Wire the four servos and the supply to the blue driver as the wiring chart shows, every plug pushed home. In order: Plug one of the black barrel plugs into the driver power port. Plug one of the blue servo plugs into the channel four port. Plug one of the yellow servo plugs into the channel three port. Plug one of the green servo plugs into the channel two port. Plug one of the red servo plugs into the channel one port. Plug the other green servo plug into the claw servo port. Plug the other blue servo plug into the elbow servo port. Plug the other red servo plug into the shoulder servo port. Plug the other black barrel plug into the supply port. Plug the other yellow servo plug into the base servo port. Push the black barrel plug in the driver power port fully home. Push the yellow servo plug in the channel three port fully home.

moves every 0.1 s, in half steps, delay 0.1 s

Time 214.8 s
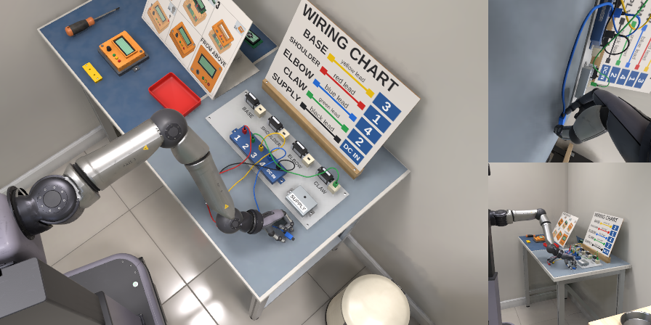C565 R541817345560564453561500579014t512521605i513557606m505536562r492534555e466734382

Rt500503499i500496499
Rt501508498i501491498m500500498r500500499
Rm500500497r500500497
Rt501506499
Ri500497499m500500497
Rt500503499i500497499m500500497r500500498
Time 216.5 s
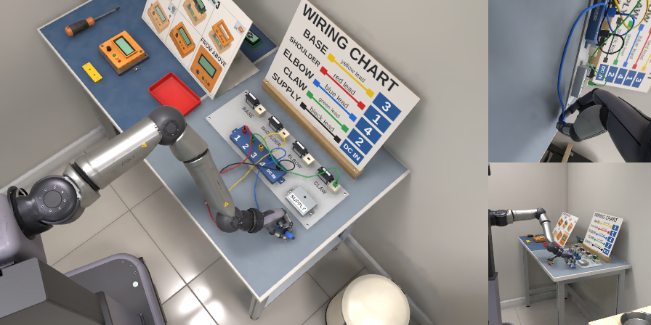C565 R541814345560565453561500579004t513527604i513550604m505538554r492536548e465733384

R501400502500532500500i500496499m500500501
R503398505501550498500i501496499
R504406507501564498500t501503499m500500501
R507418512500570500500t501505499i501495499
R510436522498572499500t501506498i501494498
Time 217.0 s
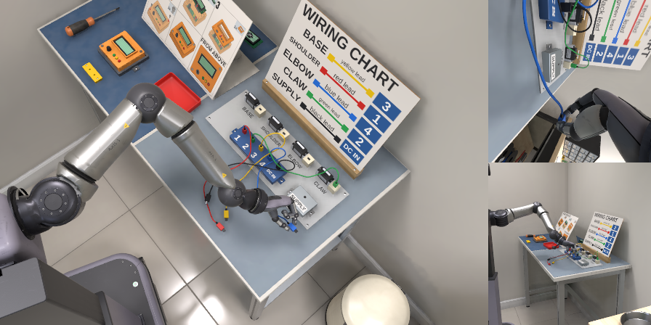C565 R542793345543565437582500557004t513527604i514550605m506537555r492535549e455723392

R514454531498572499500t501507498i501493498m500500499r500500499
R517472543500572500500t501508497m500500498
R518486551502570501500t501509497i501492497r500501498
R517492553515564500500t500505498i500495498
R516494551527560500500t500505499i500493498
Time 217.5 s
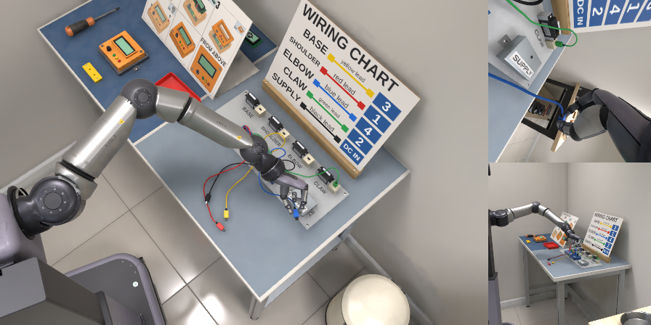C565 R544785353505565424600500507002t513528604i514549605m506537554r492536547e451723395

R517494549539554495500t501507498i501493498
R517494547544552492500t501508497i501492497
R517494549548550487500
R517494549546550485500t501509497i502491497m500501499
R516496551546550480500t501509498
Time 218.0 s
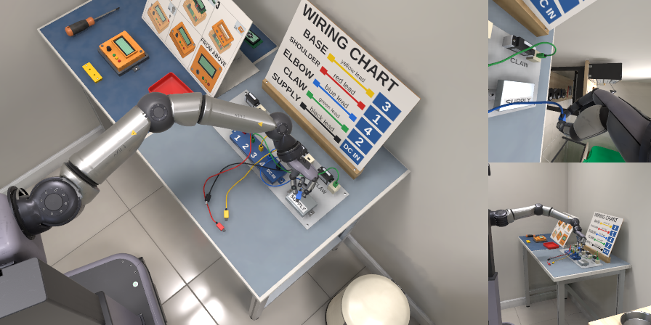C565 R548785365483585450594499466003t513528603i513549605m506537553r492536547e460725388

R516496553542550477500
R515496555542550473500
R513496554540548470500
R513496554539544466500
R512496558539538461500t501507498i500493498
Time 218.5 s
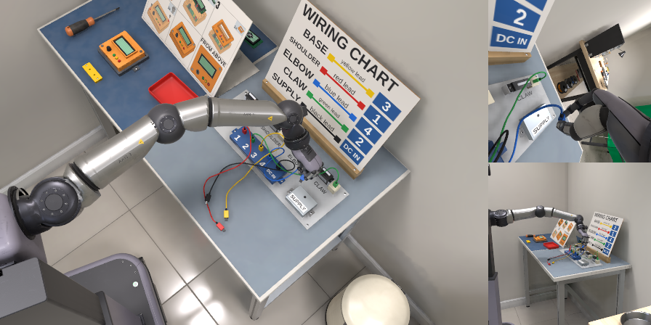C565 R552785378489598486575499434003t513528604i514549605m506538552r492536547e465728382

R513498562540526456500t501504499i500496499m500499501
R512498564542512450500t501503499i500497499m500499502r500499501
R511502560543504446500m500499503r500499502
R509506555544500444500i500496499
R506516543544498444500m500500502r500499502
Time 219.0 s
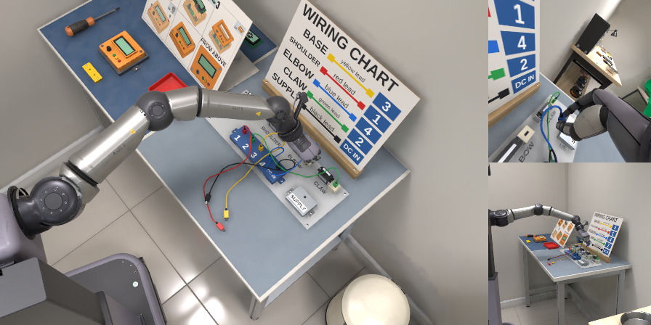C565 R556786393523596518564499423003t513528604i514550605m506537555r492536548e459726389

R504526537543498448500
R501544523533498460500
R500558515520500475500
R500560506510500486500
R499552502
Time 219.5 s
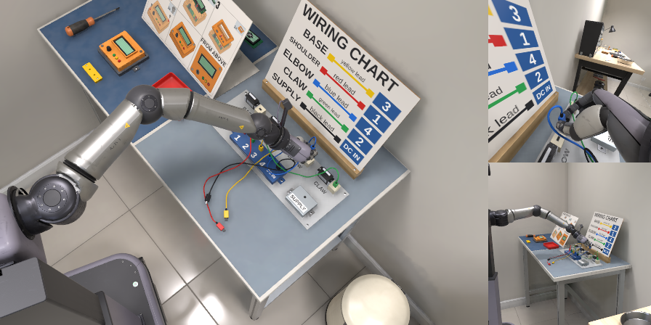C565 R558794400549577540564498423003t513528604i513550605m506537556r492535550e453729395

R498530499
hold
hold
hold
R496510499504500495500
R494522498508502488500
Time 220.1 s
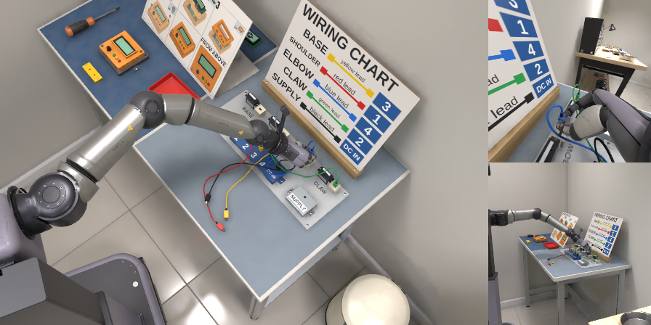C565 R558799400551576541564498423003t513528604i513550605m506537556r492535550e453735395

R495528496510504482500
R495524496512504481500
R496516499
hold
hold
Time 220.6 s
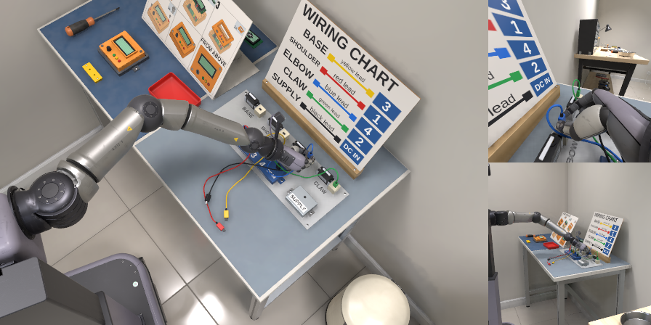C565 R558804400559567544562497422003t513528604i513550605m506537556r492535550e450743397

hold
hold
R498498499501500498500t500505499i501494498
R497498497499500496500t500506499
R497502497m500500499r500501499
R496504499499500498500
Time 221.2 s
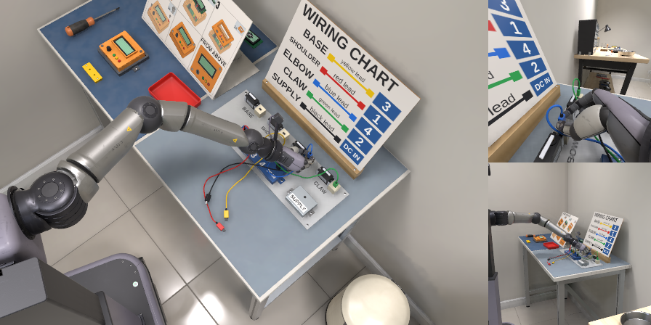C565 R558805400560566545562496422003t513528604i513549605m506537556r492535550e450744397

R498506499i501494498
R498508499
R498508499
R499510502t500507498i501493498m500500499
Rt500509497i501492497r500500499
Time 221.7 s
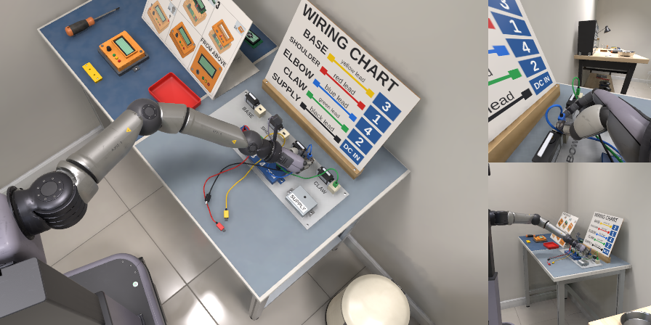C565 R558806400561566545562495422003t513528604i513549605m506537555r492536549e449746397

Rt500510497i501490497m500500498
R500504500t500512496i502489496
Rt500513496i502488496r500500499
Rt500514495i502487495
hold
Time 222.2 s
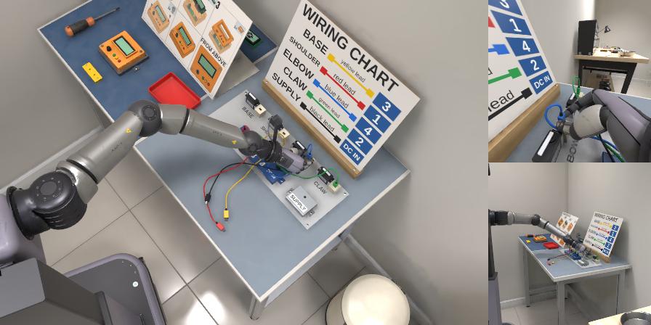C565 R558807400561566545562495422002t514528604i514548605m506537553r492536548e449747397

R498506501498500499500t501521492i503481492
R499512502499500498500t501522491i504479490m500501500
R499514502
Rt502523490i502479489
hold
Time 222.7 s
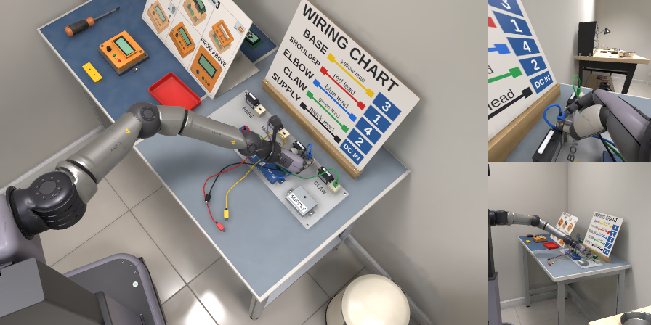C565 R558807400562565544562494422002t514528604i515548605m506538553r492536547e449750397

hold
hold
hold
R496514505495498494500
R496520505491494489500t500524490i505477489
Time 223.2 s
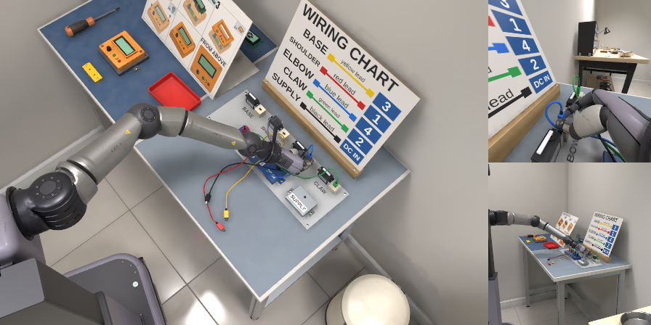C565 R558807400562565544562494422001t516529604i513548605m506538553r492536547e449750397

hold
R496518505
hold
Rt498522490i505474488
hold
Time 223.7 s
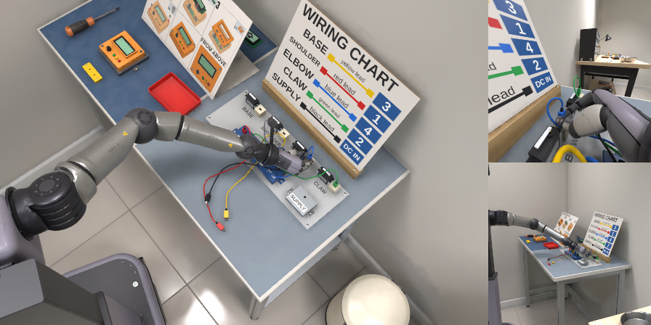C565 R558808399565563544564487424000t518532603i513550605m506538553r492536547e446756397

hold
hold
R498508508494500498500t497520491i505474488
R498504508491500495500t497519492i504476489
hold
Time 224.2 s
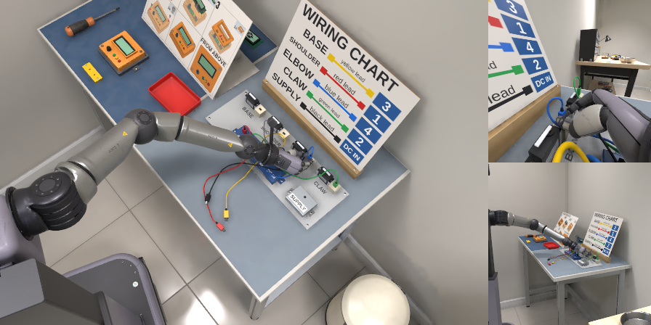C565 R558809400565563542564485424000t518532603i513551606m506538553r492536547e446757397

Rt497517493i504477490
R498504506498500499500
hold
Rt497517493i503478490
hold
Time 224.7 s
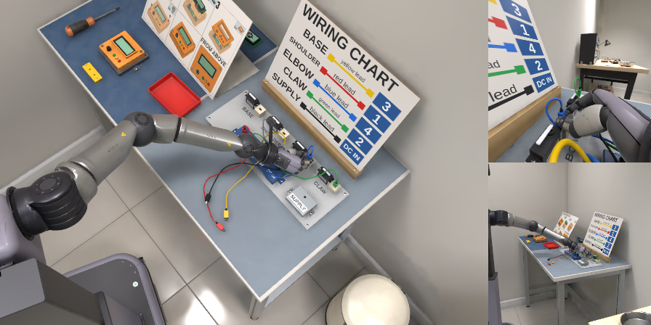C565 R558808400566563541563482425000t518532603i514551606m506538553r492536547e444760396

R496508505501500498500t498519492i504475489
R496514505500500492500t498520491
R496520505500500492500
R496518505500500494500i505475488
hold
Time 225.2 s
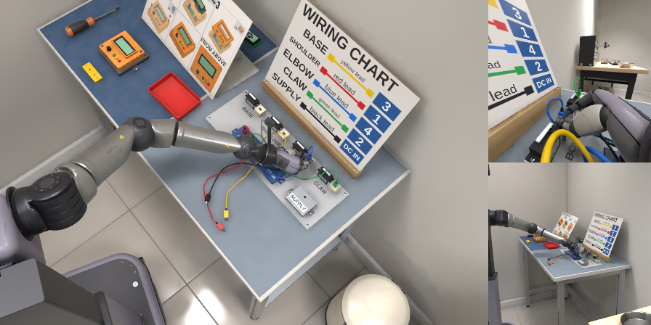C565 R557809400569560541562480425000t518533603i513551606m506538553r492536547e442765395

R498514506
hold
hold
R500516508496500501500t497521490i505472486
R499518510492500500500
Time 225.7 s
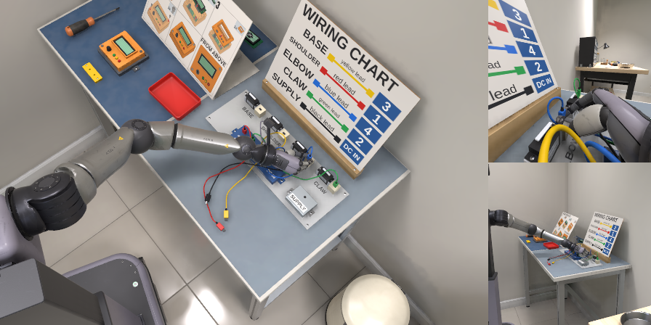C565 R557809400569560541562479425000t519533603i513551606m506538553r492536547e442767395

Rt497522490i505471486
hold
hold
hold
hold
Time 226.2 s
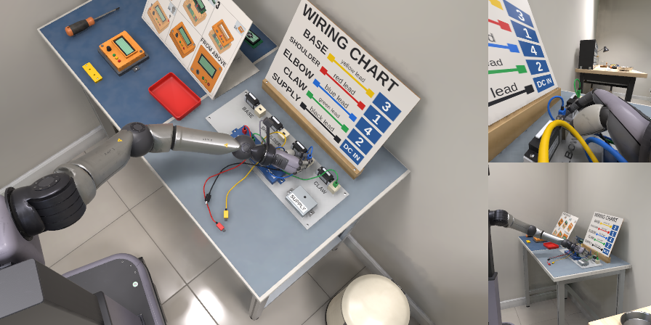C565 R557809400570560538562476425000t520534603i514552606m506538553r492536547e441769394

R499504504
R498498501
R499504504
R500514508
R500516508
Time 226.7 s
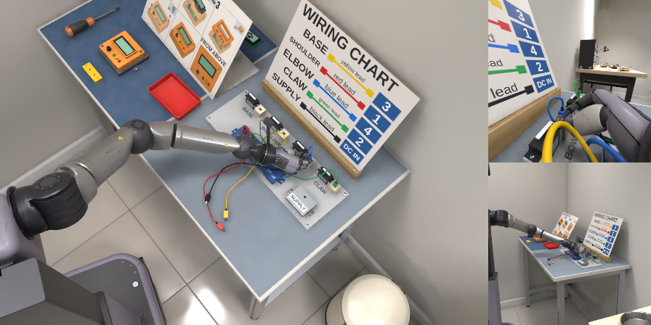C565 R557809400569561538562476425000t519534603i514552606m506538553r492536547e441767395

hold
R499508504
R498504501t498521490
R498502501t496514494i503478490m500500501r500500502
Rt494500499i500493496m500500504r500499504
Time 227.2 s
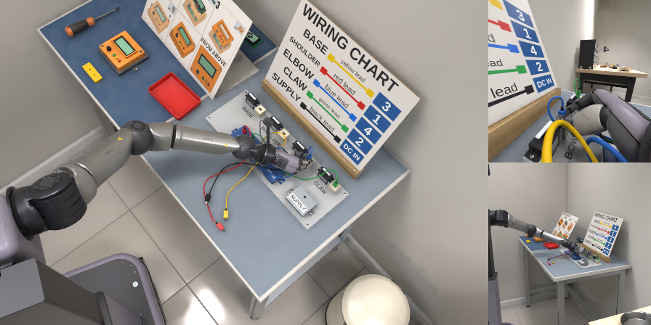C565 R557809400570561538562476425000t519534603i514552606m506538553r492536547e441768394

Rt494490501i499503499m499500506r500499504
Rt493488501i499505499r500499505
Rt492486502i499505500m500500503r500499506
R495504503t491485502i499503500m500500502r500499507
Rt489484502i499501500
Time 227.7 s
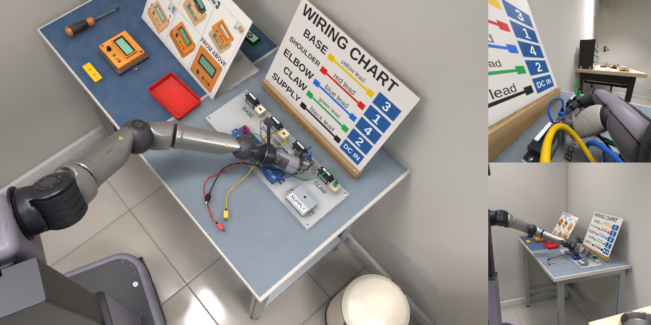C565 R558809399570561539562476425004t518530602i513557605m505538559r492534555e441767395

Rt489483502m500500501r500500501
Rt487482502i500499500m500500501r500500498
Rt486481502
Rt486480501
Rt485480501m500499501
Rt484479501
Rt484479500
R489498507t483477500i500501500m500500501
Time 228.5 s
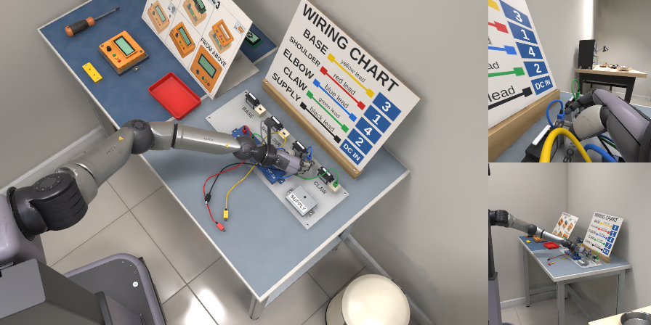C565 R558808399570560538562476425008t516527603i513557605m505537561r492534556e441767395

R484480504t483476499m500500501
R482460499494494505500t483476499
R482446497490488512500
R482438490484482518500t498486499
R486444485480478525500t504500501
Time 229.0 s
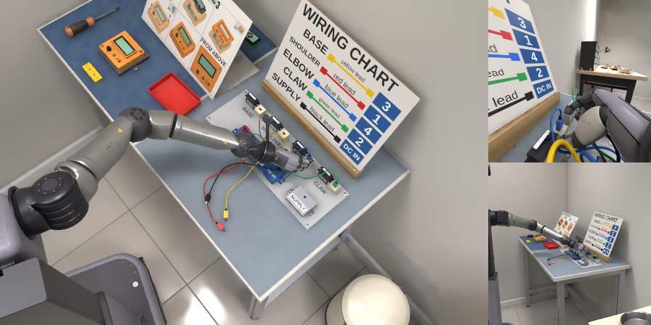C565 R556803399567563539565476427029t499506603i513558605m505537562r492534556e441755400

R490450484474472532500t508506502
R491456487469466535500t510512502
R491462489462462535500t509514501
R492468491459460534500t507512500
R497476495455460530500t504508499
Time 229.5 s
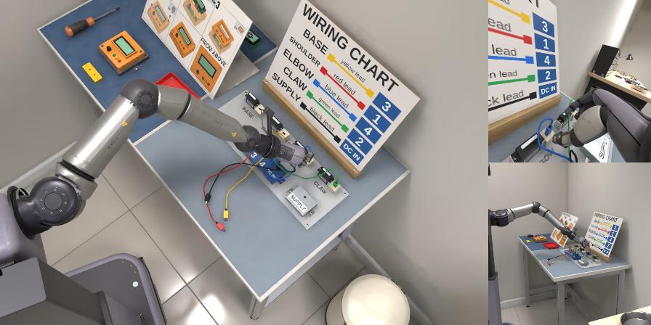C565 R553793397546581536581479445024t507511605i513558605m505537562r492534556e452720394

R500482500454460528500
R501490502451460525500
R499492504450458521500
R497496503449458516500
R490496499448458512500
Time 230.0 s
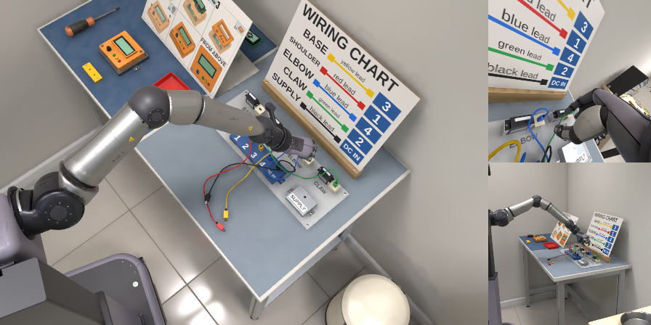C565 R552790396518597514597486479014t513521604i513558605m505537562r492534556e460709381

R476500491448458507500
R460502480447458503500
R443506466448456499500
R427508457449456495500
R415510448448456493500
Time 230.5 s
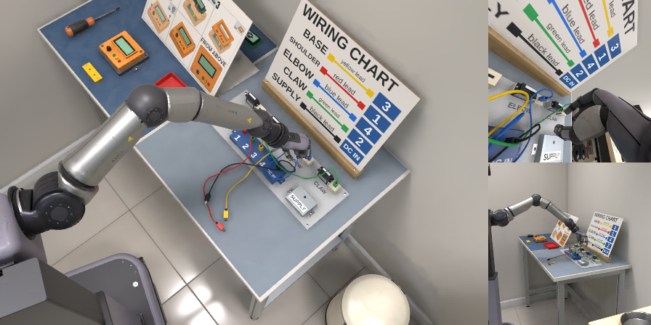C565 R546790391513596476598491519014t513521604i513558605m505537562r492534556e458707382

R405510440449458489500
R396514436450456487500e373574612
R392516430453456484500e359622610
R388518427454456480500e352662589
R386518420460462480500
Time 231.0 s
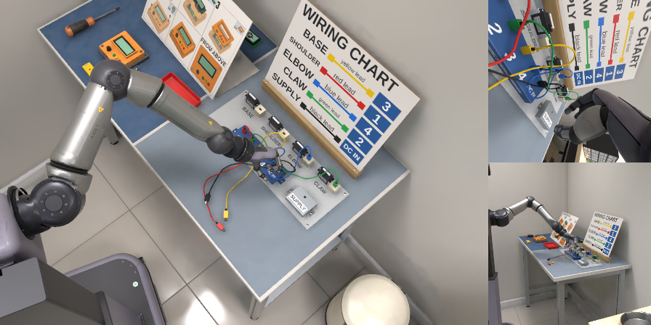C565 R530792380532581452587495550014t513521604i513558605m505537562r492534556e433716403

R386518414471474485500
R385520409484486491500
R385528409
R398540422
R425554442
